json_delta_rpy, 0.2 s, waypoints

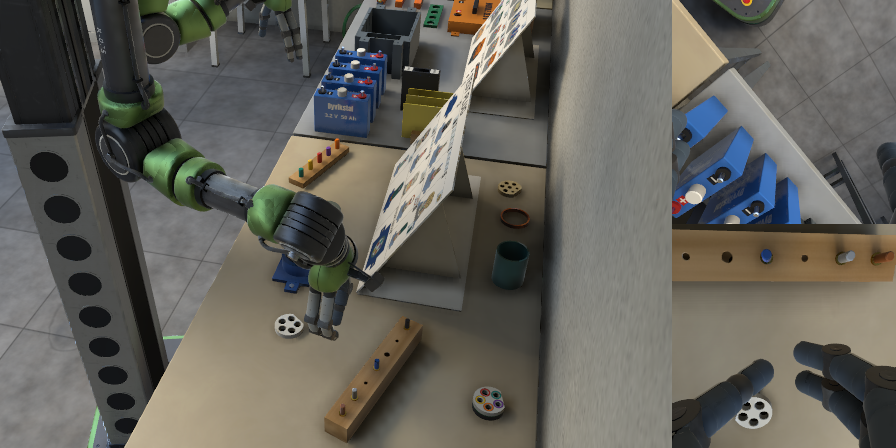R 346 -395 954, -2 -10 -99, -51 -85 10, 14, tips 0 -16 145, 12 15 146, -12 15 147. L 272 420 1042, 0 0 -100, -51 86 0, 126, tips 0 75 145, 12 -74 147, -12 -74 147. Base. Camera 302 -1180 1802, 5 77 -64, 100 -7 0

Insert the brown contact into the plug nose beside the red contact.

{"right": {"position": {"x": 3.4, "y": -76.8, "z": -7.5}, "rotation": {"roll": -0.1, "pitch": -0.9, "yaw": 1.5}, "thumb": {"thumb_x": 0.0, "thumb_y": -0.1, "thumb_z": 0.0}, "index": {"index_x": 0.0, "index_y": 0.1, "index_z": 0.0}}, "left": {"position": {"x": 0.1, "y": 0.0, "z": 0.0}, "rotation": {"roll": 0.1, "pitch": 0.0, "yaw": 0.0}}, "base": {"forward": 0.1, "left": 0.0, "turn_left": 0.0}}
